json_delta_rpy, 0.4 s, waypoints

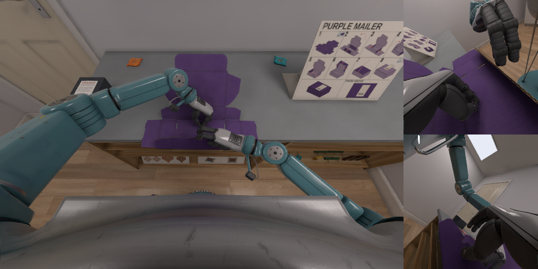R 357 -11 834, 27 68 -68, 25 63 73, 44, tips 7 17 124, 21 76 125, 4 76 125. L 457 0 775, -24 9 -97, -4 99 11, 0, tips 14 -38 121, 22 -46 124, 4 -45 121. Base. Head 0 63. Camera 154 0 1281, 45 0 -89, 0 -100 0

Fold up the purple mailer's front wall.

{"right": {"position": {"x": -21.5, "y": -1.2, "z": -7.8}, "rotation": {"roll": 3.4, "pitch": -1.4, "yaw": -1.4}, "grip": 0.49, "thumb": {"thumb_x": 6.0, "thumb_y": -2.1, "thumb_z": 1.0}, "index": {"index_x": 0.0, "index_y": 0.2, "index_z": 0.0}, "middle": {"middle_x": 0.0, "middle_y": 0.2, "middle_z": 0.1}}, "left": {"position": {"x": -2.0, "y": 4.7, "z": -12.9}, "rotation": {"roll": 0.7, "pitch": 0.3, "yaw": 0.0}, "thumb": {"thumb_x": 1.7, "thumb_y": -2.6, "thumb_z": -0.9}, "index": {"index_x": 0.2, "index_y": -0.9, "index_z": 0.6}, "middle": {"middle_x": -0.7, "middle_y": -5.4, "middle_z": 3.8}}, "base": {"forward": -0.1, "left": 0.1, "turn_left": 0.0}}
